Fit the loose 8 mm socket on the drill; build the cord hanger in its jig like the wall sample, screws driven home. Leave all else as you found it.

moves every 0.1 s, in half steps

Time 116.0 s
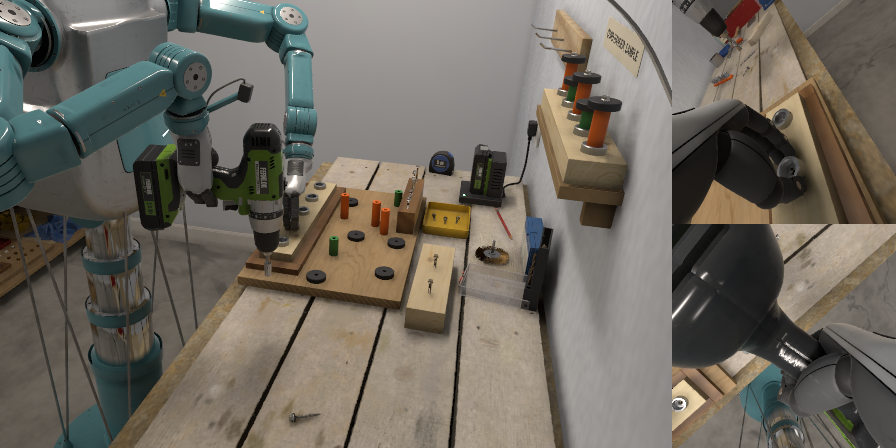C527 R452601480509568573491574433000t515558609i521544588m505537578e396568416 L479648547499600499497501600025t515473624i521434625m504432625e470557629

Lt500501500i500501500m500501500
Li500499500m500499500
Lt500502500i500498500m500498500
Lt500502500i500498500m500497500
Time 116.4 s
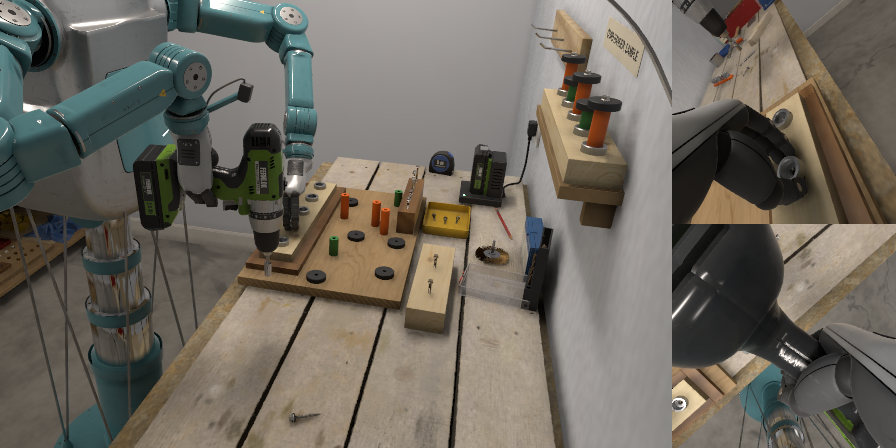C527 R452601480509568573491574433000t515558609i521544588m505537578e396568416 L479648547499600499497501600028t515475624i521432625m504431625e470557629

Lt500503500i500497500m500497500
Lt500504500i500497500m500495500
Lt500504500
Lt501504500m500496500
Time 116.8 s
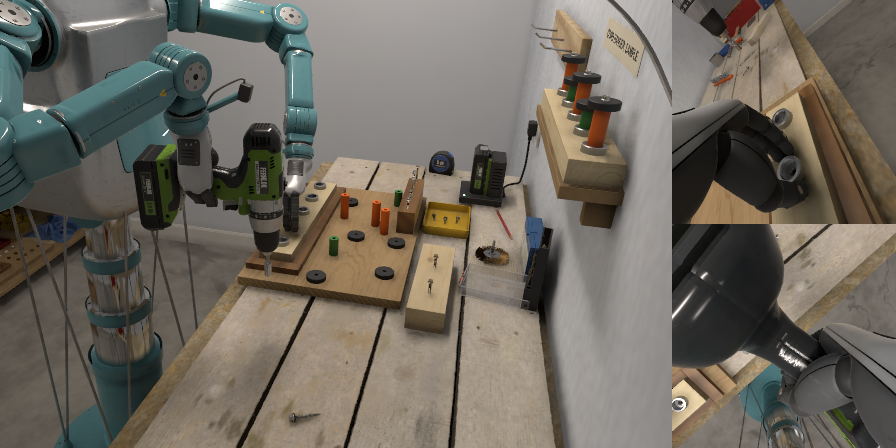C527 R452601480509568573491574433000t515558609i521544588m505537578e396568416 L479648547499600499497501600035t515478624i521429625m504427625e470557629

hold
L500494500
L503484497
L516472490t500499500i500499500m500501500
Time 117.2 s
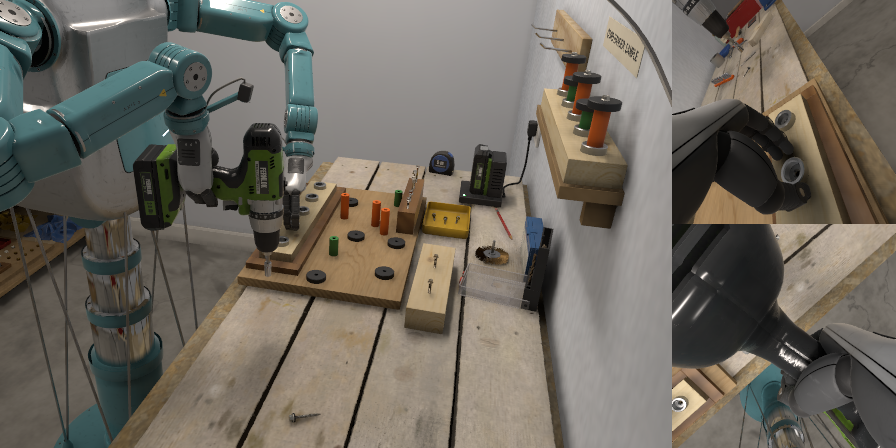C527 R452601480509568573491574433000t515558609i521544588m505537578e396568416 L479646547499600499497501600039t516480624i521429625m504424625e470557629

L533466478
L554468466501500498500t499500500i500498500
L570472456m500501500
L572476453
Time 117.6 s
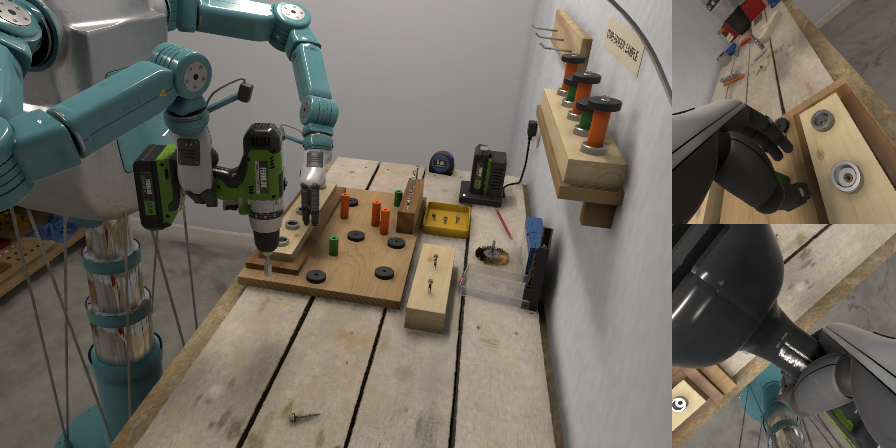C527 R452601480509568573491574433000t515558609i521544588m505537578e396568416 L492639539499600500497500600039t515480624i521427625m504426625e472555623

L566480458
L552484468
L536490478e507502467
L521494487e505496478
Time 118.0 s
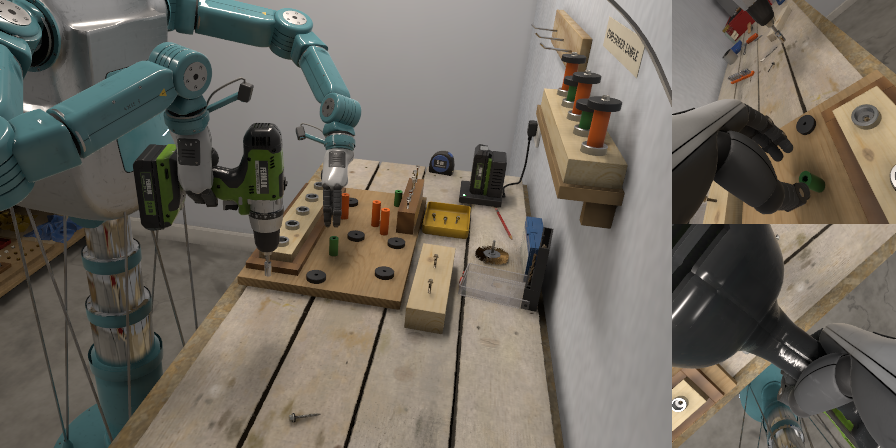C527 R452601480509568573491574433000t515558609i521544588m505537578e396568416 L501637533499600500498500600039t515480624i521427625m504426625e474558615

L509496495e502498491
hold
hold
hold
L499506502t500498500i500502500m500502500
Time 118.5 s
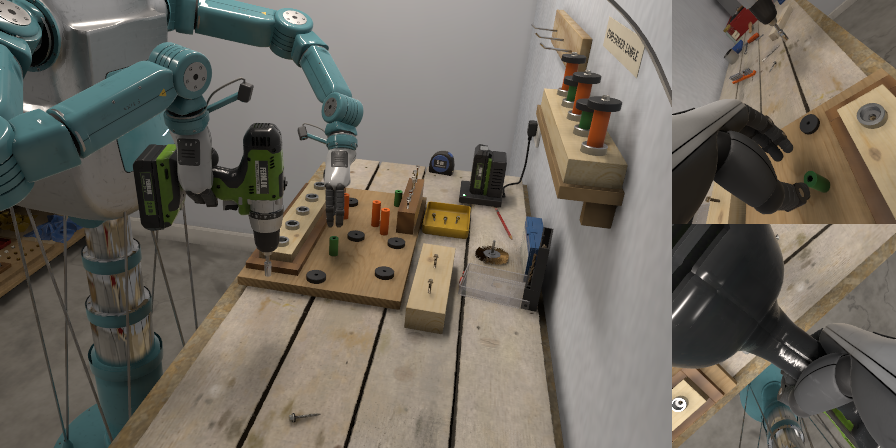C527 R452601480509568573491574433000t515558609i521544588m505537578e396568416 L502637532500600500497500600039t515480624i521427625m504426625e474558614

L499516502i500501500m500501500
L499530502t501493500i500504500m500502500
L500540500t500501500i500499500m501500500
L500546500t500495500i500503500m500503500
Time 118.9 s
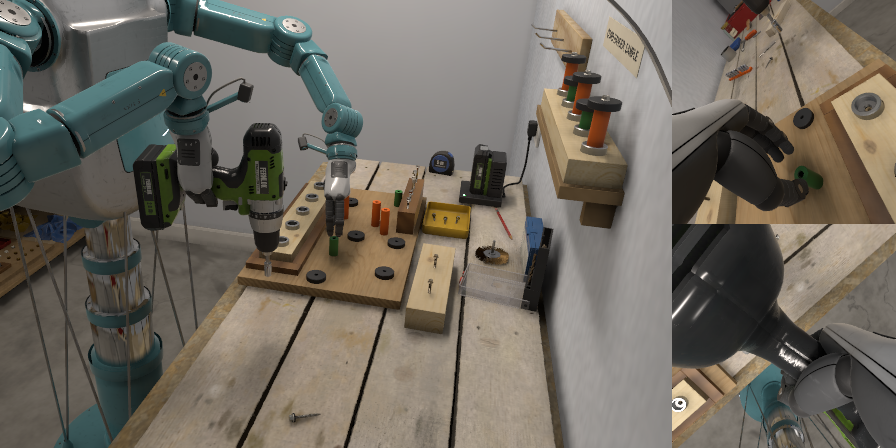C527 R452601480509568573491574433000t515558609i521544588m505537578e396568416 L502642532500600500497500600032t515476624i521429625m504428625e474562613

L499544502501500498500t500501500i500500501m500501500
L499534502t500496500i500503500m500501500
L499522502t500502500i500499500
L499510502
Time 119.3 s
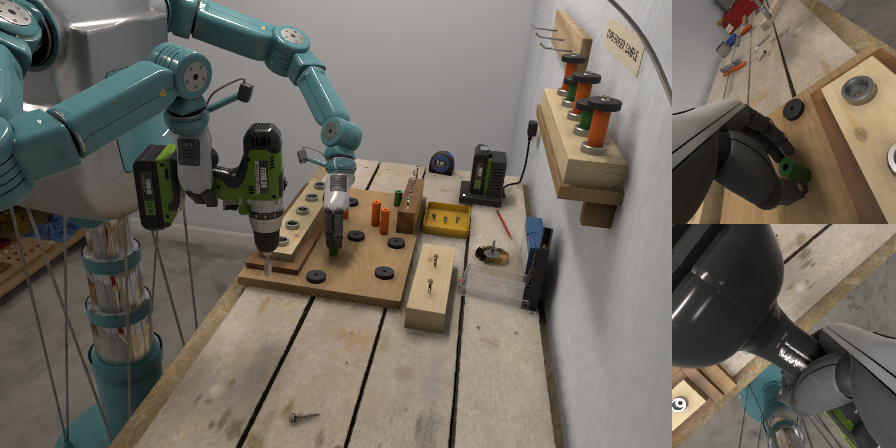C527 R452601480509568573491574433000t515558609i521544588m505537578e396568416 L502650532500600500497500600031t515475624i521430625m504429625e472567610

Li500499500
L500500500
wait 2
Lt500496500i500505500m500505500
Lt500490500i500511500m500511500
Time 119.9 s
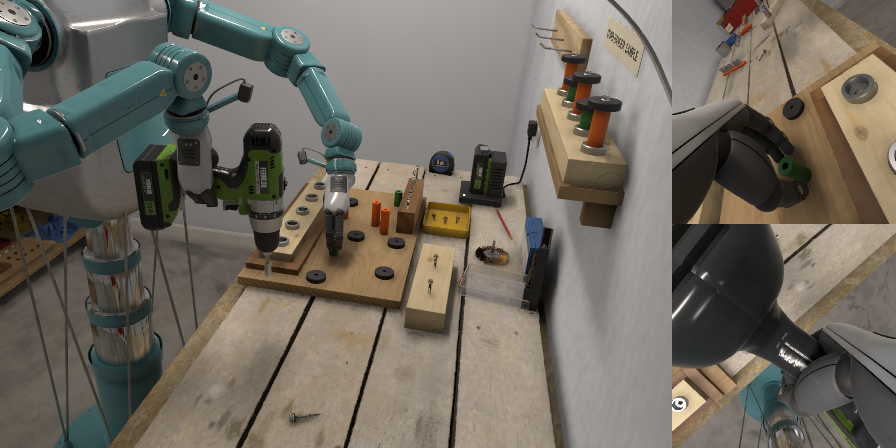C527 R452601480509568573491574433000t515558609i521544588m505537578e396568416 L502650532500600500497500600032t515477624i521429625m504429625e472568610

Lt500490500i500512500m500512500
Lt500490500i500505500m500505500
Lt500503500i500505500m500502500
Lt500497499i500503499m500501499
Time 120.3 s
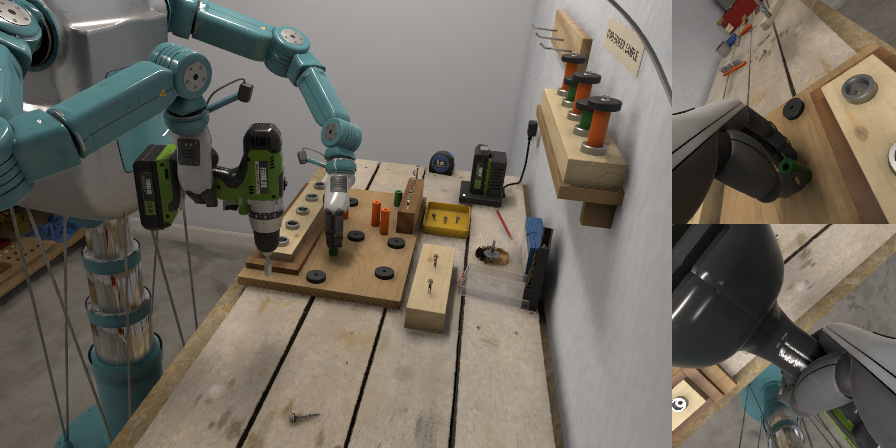C527 R452601480509568573491574433000t515558609i521544588m505537578e396568416 L502650532500600500497500600015t515469625i521439626m504439626e472568610

Lt501491497i499508497m500504498
Lt501487496m500504498
L496492502t501490497i500504498m500503499
L495480503i500506498m500504499
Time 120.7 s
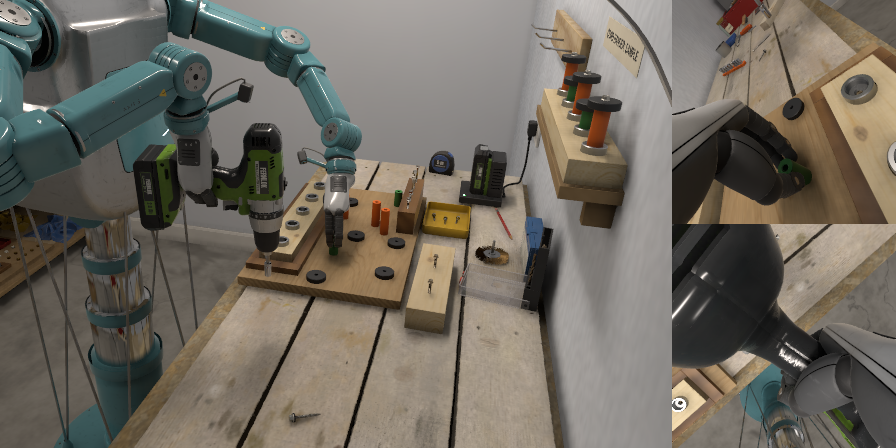C527 R452601480509568573491574433000t515558609i521544588m505537578e396568416 L502650532500600500497500600013t515468624i521441625m504440625e472567611

L485468511
L468458523e507452539
L448454535e504440552
L432458545t501489497i499507498e496438561
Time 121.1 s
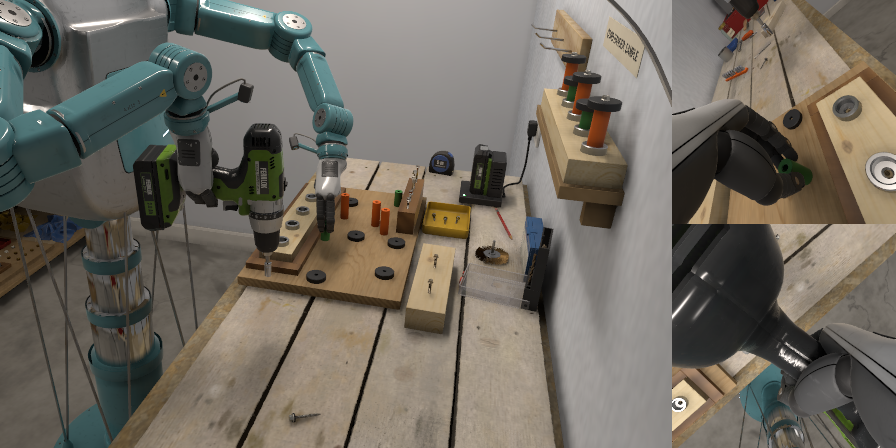C527 R452601480509568573491574433000t515558609i521544588m505537578e396568416 L498643535501600500497500600013t515468624i521441625m504440625e473558618

L425464547t501487497i499508498m500505498e491444558
L429470545t502486496i499509497e488454552
L442478535m500506498e488468540
L460484524e490482528
